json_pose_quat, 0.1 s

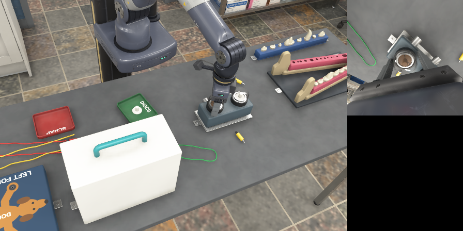R 580 47 940, -1 -1 -100, -77 64 0, 67. Camera 1081 -496 1756, -50 38 -78, 52 85 8
{"arm": {"position": [0.580, 0.047, 0.940], "rotation": [0.004, 0.426, -0.905, 0.002], "gripper": 0.067}}

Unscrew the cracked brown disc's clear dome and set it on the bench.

{"arm": {"position": [0.581, 0.046, 0.940], "rotation": [0.003, 0.194, -0.981, 0.005]}}
